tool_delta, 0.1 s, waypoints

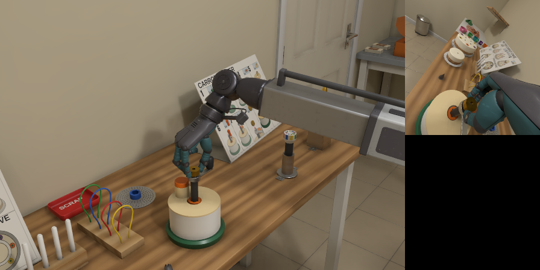R -31 566 961, 0 100 0, -88 0 -48, 21, tips 14 30 121, 23 67 123, 5 65 122, -8 30 75, -17 31 66. Base. Camera 1635, -1 44 90, 100 2 0

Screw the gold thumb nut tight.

R500501499500500531486t506532484i497483495m500485493r500499497l501500497 B499500500
